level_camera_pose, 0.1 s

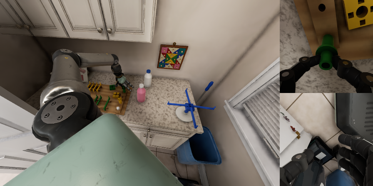R 238 1106 -305, -1 100 -1, -71 0 70, 40, tips 0 -30 145, 23 28 146, 0 28 146, -23 28 146. L -161 638 657, 10 99 14, -91 3 40, 12, tips 0 16 144, 23 -93 137, 0 -14 146, -23 -93 137. Base. Head 45 48. Camera 1664, 0 74 67, 100 0 0
R560776174499600499429500570040t500500500i500500500m500500500r500500500 L460659414510599514409503540012t500500500i500500500m500500500r500500500 B500500500 E500500

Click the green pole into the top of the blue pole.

L460657414510599514409503540000t500475487i500503502m500537478r500503502
